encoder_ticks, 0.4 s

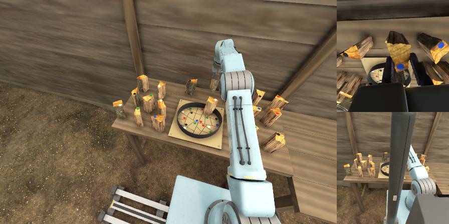R joints -14 65 -14 39 -10 82 -29, 781 127 175, 13 2 -99, 17 -98 0, 33. Torso joints 532. Base. Camera 13 205 733, 59 17 -79, 27 -96 0
1885,2785,1884,2496,1940,2983,1721,33,532,0,0,2048

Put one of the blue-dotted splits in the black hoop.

1824,2618,1842,2701,1961,2945,1767,1,532,0,0,2048
